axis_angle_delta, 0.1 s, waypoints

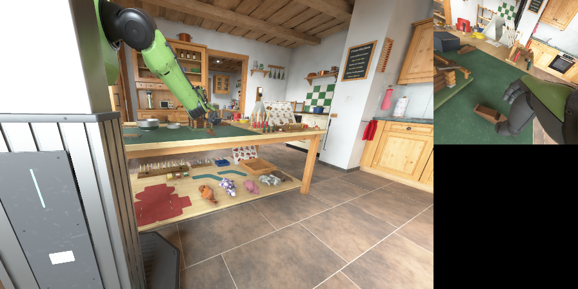R 579 -472 869, 21 5 -98, 24 -97 0, 50, tips 15 15 124, 24 79 125, 6 79 125, -10 40 66. Base. Camera -500 -301 988, 94 -21 -27, -21 -98 2

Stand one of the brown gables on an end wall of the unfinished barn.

position: -0.3 -1.4 -2.2; rotation: 0.09 -0.47 -0.88 2.0; gripper: 5.0; thumb: 0.0 0.0 0.0; index: 0.0 -0.1 0.0; ring: 0.0 0.0 -0.1
base: 0.0 0.0 0.0
